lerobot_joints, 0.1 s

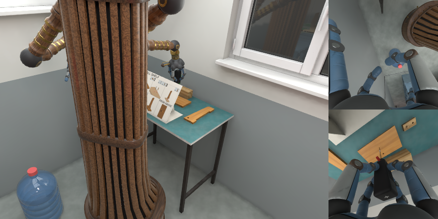R joints -61 53 100 90 -52 -68 -21, 698 -191 218, 20 -12 -97, 94 -24 22, 37, tips 0 -29 177, 28 0 178, 0 28 177, -28 0 178. L joints -61 -43 71 117 40 -98 93, 391 524 253, 0 0 -100, 0 -100 0, 20, tips 0 20 163, 143 0 160, 0 -20 163, -146 0 157. Torso joints 656. Base. Camera -1087 -498 964, 84 19 -50, 25 -97 5
{"right_j1.pos": -60.6, "right_j2.pos": 53.3, "right_j3.pos": 100.3, "right_j4.pos": 89.8, "right_j5.pos": -51.6, "right_j6.pos": -68.1, "right_j7.pos": -20.9, "right_grip.pos": 19, "right_thumb_x.pos": 0.0, "right_thumb_y.pos": -29.2, "right_thumb_z.pos": 177.3, "right_index_x.pos": 27.7, "right_index_y.pos": 0.2, "right_index_z.pos": 177.6, "right_middle_x.pos": -0.3, "right_middle_y.pos": 27.8, "right_middle_z.pos": 177.5, "right_ring_x.pos": -27.9, "right_ring_y.pos": -0.2, "right_ring_z.pos": 177.6, "left_j1.pos": -61.3, "left_j2.pos": -42.7, "left_j3.pos": 70.7, "left_j4.pos": 116.9, "left_j5.pos": 40.2, "left_j6.pos": -97.5, "left_j7.pos": 93.1, "left_grip.pos": 10, "left_thumb_x.pos": 0.0, "left_thumb_y.pos": 20.0, "left_thumb_z.pos": 162.7, "left_index_x.pos": 143.4, "left_index_y.pos": 0.0, "left_index_z.pos": 159.9, "left_middle_x.pos": 0.0, "left_middle_y.pos": -19.5, "left_middle_z.pos": 162.9, "left_ring_x.pos": -146.2, "left_ring_y.pos": 0.0, "left_ring_z.pos": 157.3, "t1.pos": 655.5, "forward.pos": 0.0, "left.pos": 0.0, "turn_left.pos": 0.0}

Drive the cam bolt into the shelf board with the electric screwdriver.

{"right_j1.pos": -60.6, "right_j2.pos": 53.0, "right_j3.pos": 100.4, "right_j4.pos": 89.4, "right_j5.pos": -51.3, "right_j6.pos": -67.8, "right_j7.pos": -20.7, "right_grip.pos": 11, "right_thumb_x.pos": 0.0, "right_thumb_y.pos": 2.8, "right_thumb_z.pos": 156.7, "right_index_x.pos": -17.9, "right_index_y.pos": 2.6, "right_index_z.pos": 143.7, "right_middle_x.pos": -3.0, "right_middle_y.pos": -16.3, "right_middle_z.pos": 145.4, "right_ring_x.pos": 17.3, "right_ring_y.pos": -3.7, "right_ring_z.pos": 144.5, "left_j1.pos": -61.2, "left_j2.pos": -42.7, "left_j3.pos": 70.7, "left_j4.pos": 116.8, "left_j5.pos": 40.2, "left_j6.pos": -97.5, "left_j7.pos": 93.1, "left_grip.pos": 10, "left_thumb_x.pos": 0.0, "left_thumb_y.pos": 20.0, "left_thumb_z.pos": 162.7, "left_index_x.pos": 146.4, "left_index_y.pos": 0.0, "left_index_z.pos": 157.2, "left_middle_x.pos": 0.0, "left_middle_y.pos": -19.9, "left_middle_z.pos": 163.1, "left_ring_x.pos": -146.6, "left_ring_y.pos": 0.0, "left_ring_z.pos": 157.5, "t1.pos": 655.7, "forward.pos": 0.0, "left.pos": 0.1, "turn_left.pos": 0.0}
